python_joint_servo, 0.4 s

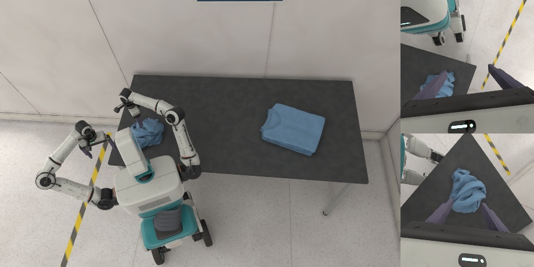R joints 140 3 -125 66 -35 87 -56, 488 -28 1031, 6 2 -100, 97 22 7, 87. L joints 155 44 -111 106 -40 104 -120, 314 202 1075, 0 0 -100, 0 100 0, 128. Torso joints 214. Base. Camera -654 -201 2553, 51 -9 -86, -32 -94 -9
right.servo_j([2.451, 0.059, -2.186, 1.157, -0.610, 1.517, -0.986])
right.gripper.move(0.087)
left.servo_j([2.698, 0.772, -1.934, 1.856, -0.699, 1.810, -2.099])
left.gripper.move(0.128)
torso.move(0.214)
base.move(0.000, 0.000, 0.000)

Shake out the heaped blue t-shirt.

right.servo_j([2.390, -0.028, -2.208, 1.069, -0.600, 1.475, -0.743])
right.gripper.move(0.082)
left.servo_j([2.698, 0.772, -1.934, 1.854, -0.698, 1.811, -2.099])
